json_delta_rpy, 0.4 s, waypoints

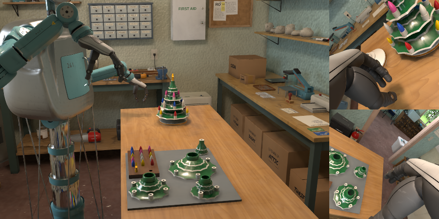R 429 -370 413, 0 0 -100, 100 0 0, 96, tips 15 -12 123, 21 106 124, 4 106 125. L 247 492 110, 0 0 -100, -83 -56 0, 20, tips 16 -29 124, 24 -64 125, 6 -64 125. Base. Camera 914 -1397 619, -26 93 -28, 97 26 -2

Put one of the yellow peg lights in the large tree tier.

{"right": {"position": {"x": 0.3, "y": -1.2, "z": -0.4}, "rotation": {"roll": 0.1, "pitch": 0.0, "yaw": 0.0}}, "left": {"position": {"x": 0.0, "y": -1.0, "z": 0.2}, "rotation": {"roll": 0.1, "pitch": 0.0, "yaw": 0.0}, "thumb": {"thumb_x": -0.2, "thumb_y": 0.1, "thumb_z": 0.3}, "index": {"index_x": 0.0, "index_y": 0.5, "index_z": -0.8}, "middle": {"middle_x": 0.0, "middle_y": 0.1, "middle_z": 0.7}}, "base": {"forward": 26.8, "left": -68.0, "turn_left": -0.1}}
